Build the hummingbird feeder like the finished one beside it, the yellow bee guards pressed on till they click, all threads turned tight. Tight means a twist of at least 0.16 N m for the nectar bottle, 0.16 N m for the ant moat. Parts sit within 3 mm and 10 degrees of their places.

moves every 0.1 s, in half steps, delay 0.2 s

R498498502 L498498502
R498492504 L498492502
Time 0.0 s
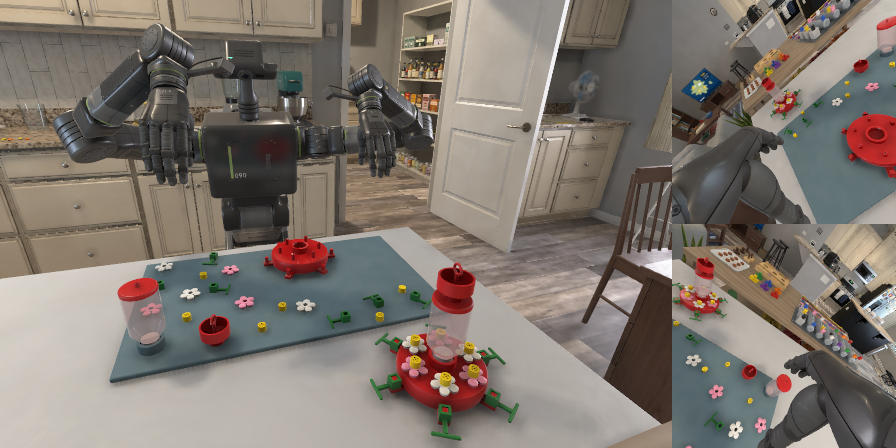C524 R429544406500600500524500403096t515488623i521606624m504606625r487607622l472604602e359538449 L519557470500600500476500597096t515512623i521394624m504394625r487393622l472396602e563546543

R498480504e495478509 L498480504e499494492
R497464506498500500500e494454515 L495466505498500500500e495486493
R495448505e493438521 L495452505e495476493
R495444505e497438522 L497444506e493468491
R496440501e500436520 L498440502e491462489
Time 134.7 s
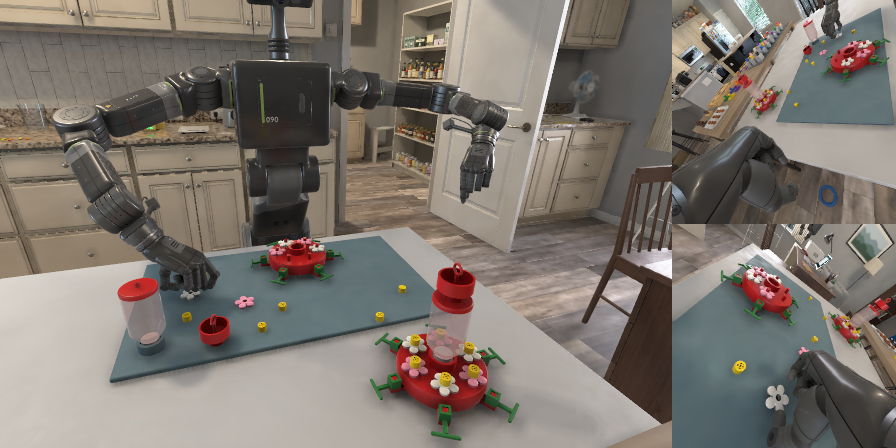C524 R422614409500600500600500505029t516517607i516577607m506544574r490540566l478539560e351537459 L584577474499600500546500589016t515475625i515431625m506457574r490459565l478461560e589522570

R500512500
R500506500
hold
hold
hold
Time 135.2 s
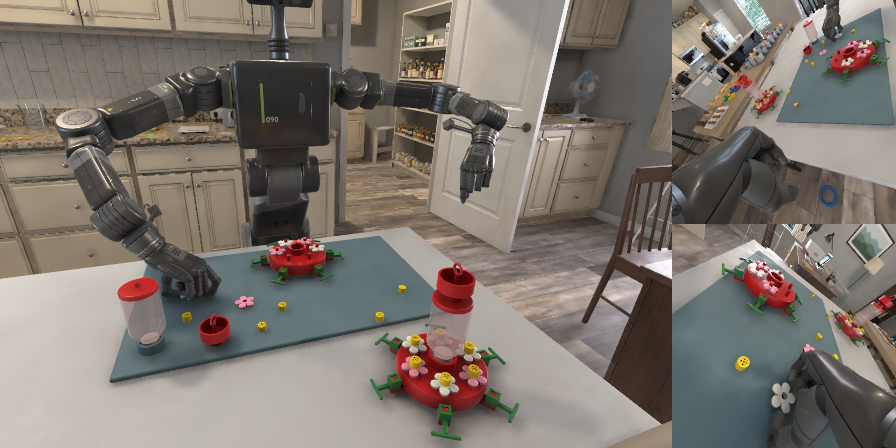C524 R422617409500600500600500505029t516517607i516577607m506544574r490540566l478539560e352539459 L584577474499600500546501589016t515475625i515431625m506457574r490459565l478461560e589522570

Rt500505500i500495501
hold
R498502502500498500500
Rt501503500i501495500
Ri501495500
Ri501495500
Rt500497500i500499500
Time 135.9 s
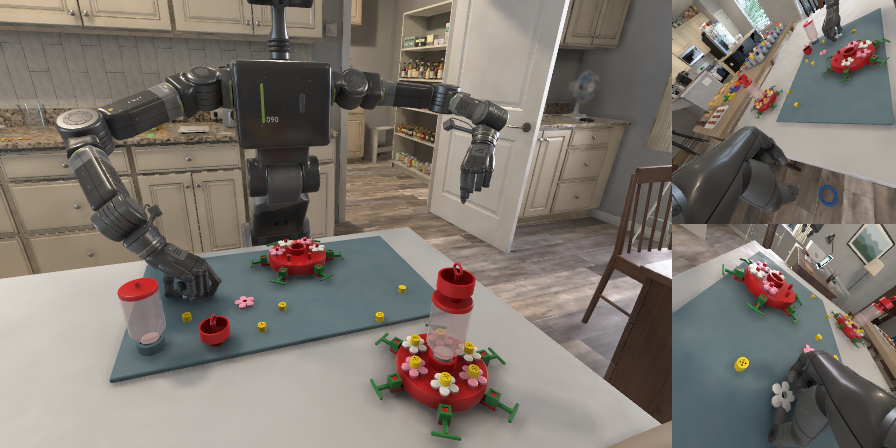C524 R422617409500600500600500506021t517522607i517572608m506544574r490540566l478539560e352539459 L585577474499600500546500589016t515475625i515431625m506457574r490459565l478461560e589522570

Rt499500499i500498499m500500498r500500498l501500499
Rt500502499i500497499m500500497r500500497l501500497
Rt500504499i500496499m500500497r500500497
R498494502m500500497r500500497l500500497
R502480502i500495500m500500497r500500497
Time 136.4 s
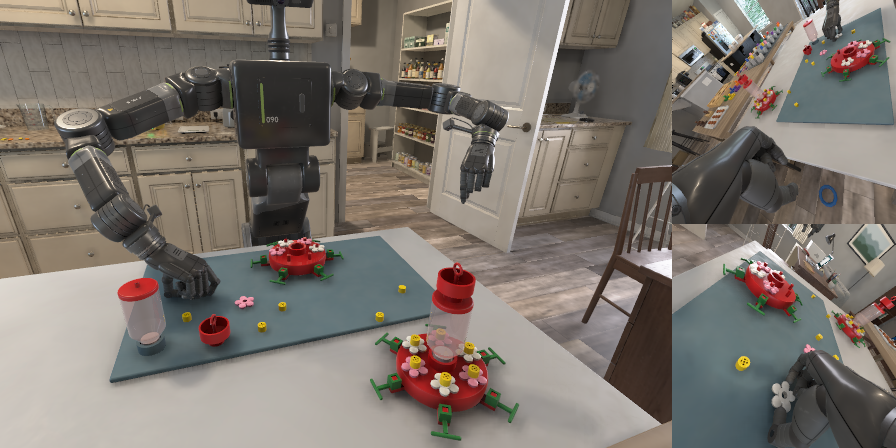C524 R422617409500600500600500506020t516522606i517570607m506544572r490540564l479539558e352539459 L585577474499600500546500589016t515475625i515431625m506457574r490459565l478461560e589522570

R519466508500496500500i500496500m500500497r500500497l500500498
R544458522500488500500t500501500i500497500m500500497l500501498
R568458535500480500500r500501499e519486480
R585462545500476500500e529490473
R595466550500474500500m500500501l500500501e540496469
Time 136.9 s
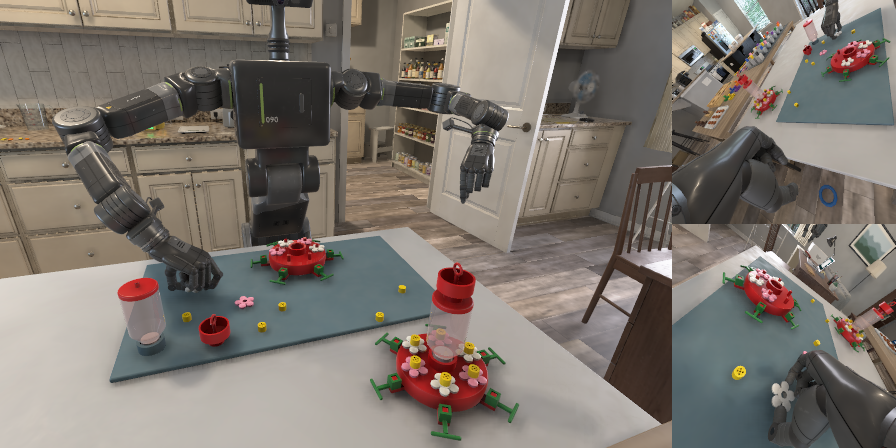C524 R427611412499600500599501511019t517523607i517569608m506544567r490540560l479540554e353537457 L584577474500600500546500589016t515475625i515431625m506457574r490459565l478461560e589522570

R600470553500474498500e548500468
R598474552500474498500
R600474553500474498500
R598476552500476500500
R595478550500476500500
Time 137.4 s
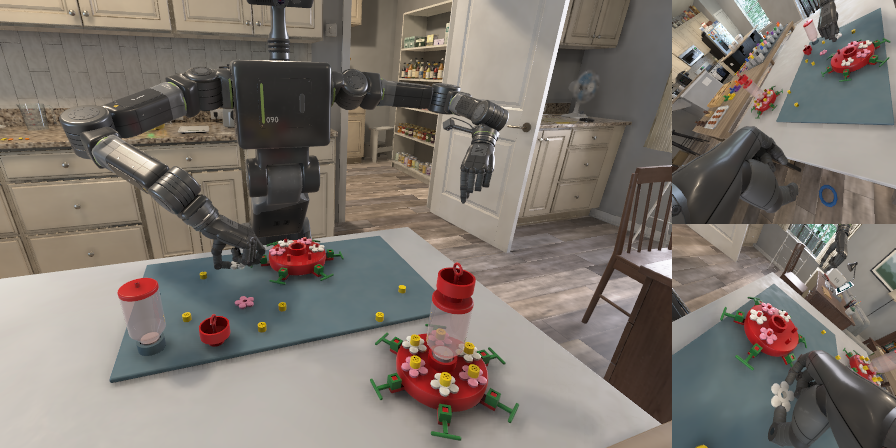C524 R450604424500600500595500532019t517523607i517569608m506544568r490541560l478540555e365537449 L585577474500600500546500589016t515475625i515431625m506457574r490459565l478461560e589522570

R581488544500480500500e568502472
R566498536500484498500e559502479
R543506524500492498500
R519510512
R501510504
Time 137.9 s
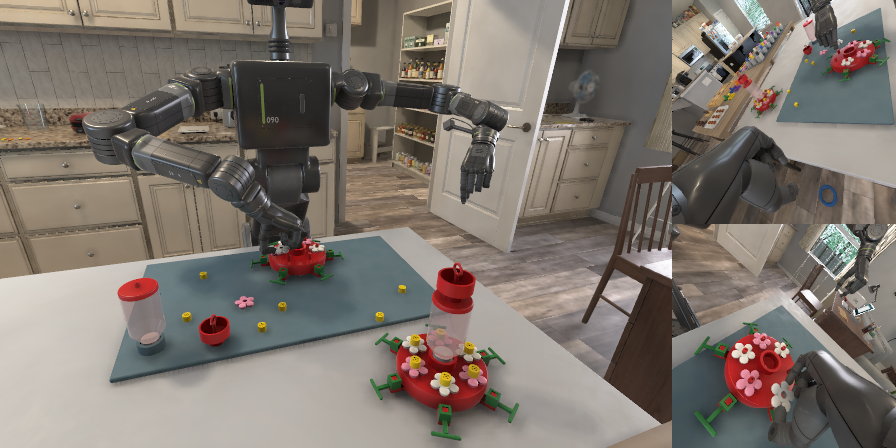C524 R471601435500600500588500548019t517523607i517569608m506544568r490541560l478540555e380537443 L585577474499600500546500589016t515475625i515431625m506457574r490459565l478461560e589522570

R498506500
R498502500
hold
hold
hold
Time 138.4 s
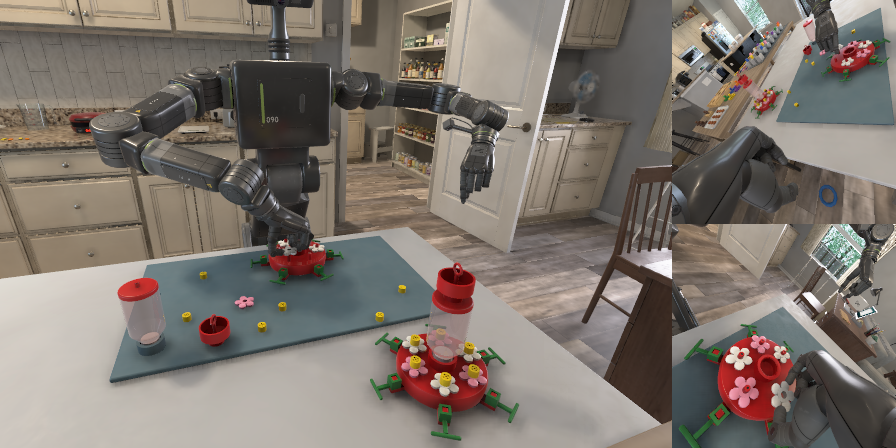C524 R472603435500600500588500548019t517523607i517569608m506544568r490541560l478540555e381539443 L585577474499600500546500589016t515475625i515431625m506457574r490459565l478461560e589522570

hold
hold
hold
R496498501
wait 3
R498500500500502500500
R498500500500508500500
R496500500500514500500
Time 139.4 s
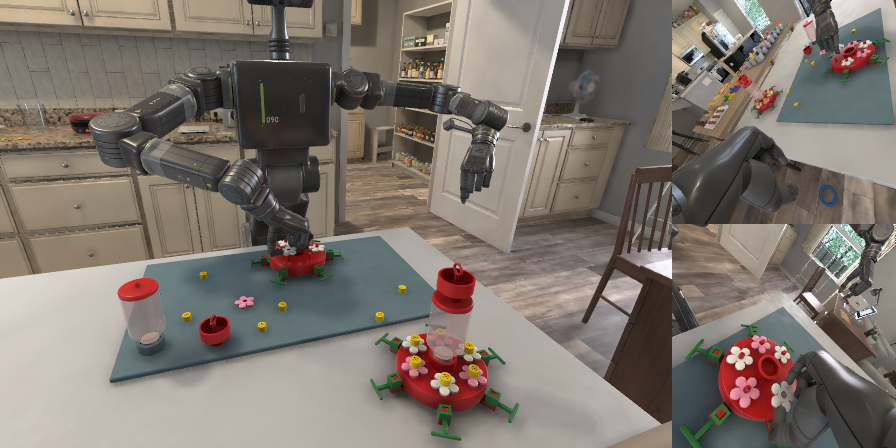C524 R472603435500600500588500548019t517523607i517569608m506544568r490541560l478540555e380539444 L585577474499600500546500589016t515475625i515431625m506457574r490459565l478461560e589522570

R496498500500518500500
R496498500500516500500
R498500500
R498502500
R498502500
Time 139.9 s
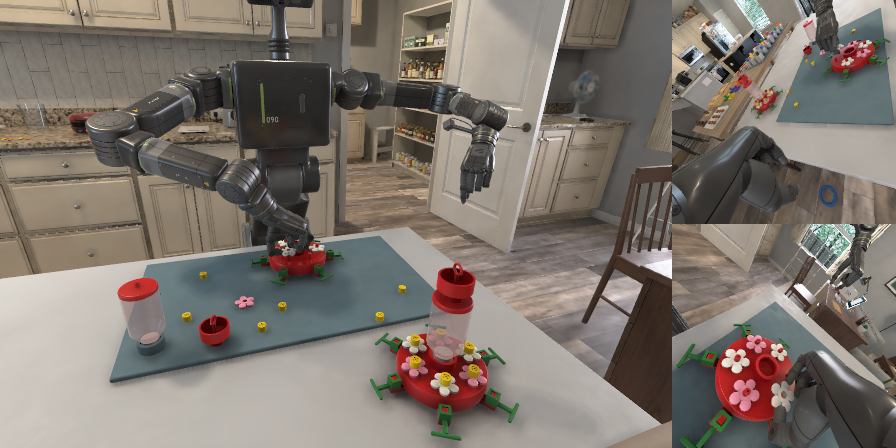C524 R472603435500600500593500537019t517523607i517569608m506544568r490541560l478540555e378538444 L585577474499600500546500589016t515475625i515431625m506457574r490459565l478461560e589522570

R498502500
R498502502
R498502502
hold
R498502500
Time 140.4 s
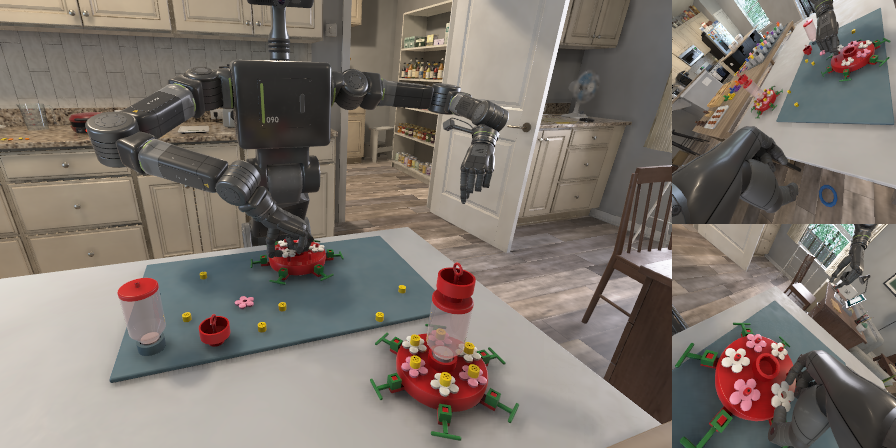C524 R472604435500600500593500537019t517523607i517569608m506544568r490541560l478540555e378539444 L585577474499600500546500589016t515475625i515431625m506457574r490459565l478461560e589522570

hold
R498504502
R498508502
R498510502
R498512502
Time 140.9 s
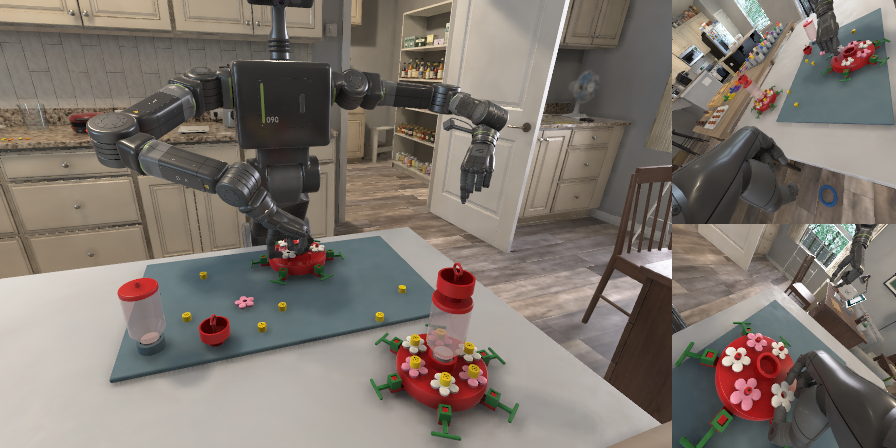C524 R472605435500600500593500537019t516523607i517569608m506544568r490541560l478540555e378539444 L585577474499600500546500589016t515475625i515431625m506457574r490459565l478461560e589522570

R498512502
R498498502
hold
hold
hold
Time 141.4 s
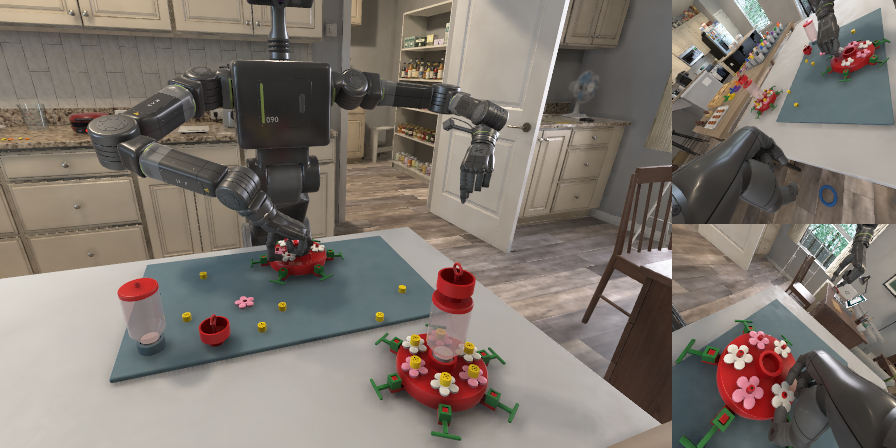C524 R472606435500600500593500537019t516523607i517569608m506544568r490541560l478540555e378540445 L585577474499600500546500589016t515475625i515431625m506457574r490459565l478461560e589522570

R498498500
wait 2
Ri501497498
R498500500t501502499i501496498m500500499l501500499
R498504500r499501499
R498510502t500501499i500498499
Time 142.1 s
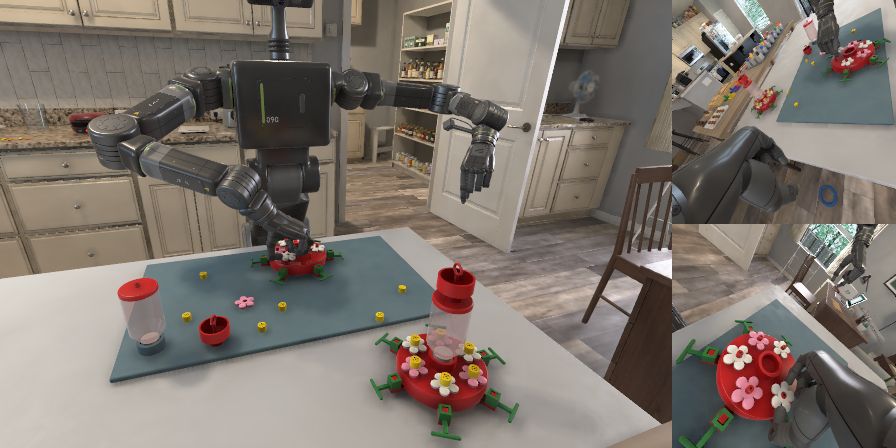C524 R472606435500600500593500537019t516522607i517569608m506544568r490541560l478540555e379540445 L585577474499600500546500589016t515475625i515431625m506457574r490459565l478461560e589522570

R498514502
R498498500m500500501r500500501l500500501
R498496500i500498500
hold
hold
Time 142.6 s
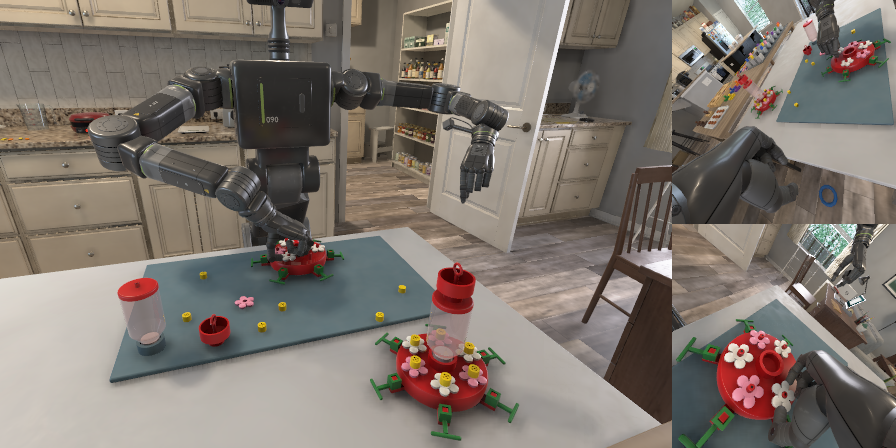C524 R472606435501600500593499538019t516523606i517569607m506544568r490542560l479540554e378540445 L585577474499600500546501589016t515475625i515431625m506457574r490459565l478461560e589522570

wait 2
R498498500
R498496500m500500499l500500499
Rr500500499
R500496500t500502500i500497499
Rt500501500
